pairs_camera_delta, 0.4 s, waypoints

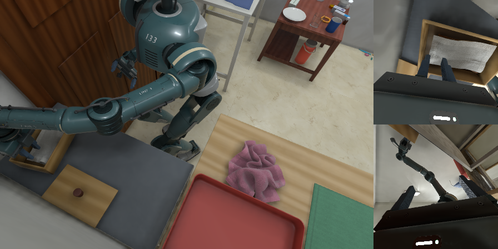R -309 -226 1033, 6 69 -72, 58 56 59, 110. L -531 93 732, -6 54 84, 20 -81 54, 28. Base. Camera 1567, 5 -50 -86

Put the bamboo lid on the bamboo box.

R: position x=+0 y=+0 z=+0 | L: position x=+26 y=-7 z=-35 rotation rx=+1.5 ry=-5.8 rz=-9.6 grip=+17 | base forward=+0 left=+0 turn_left=+0.0
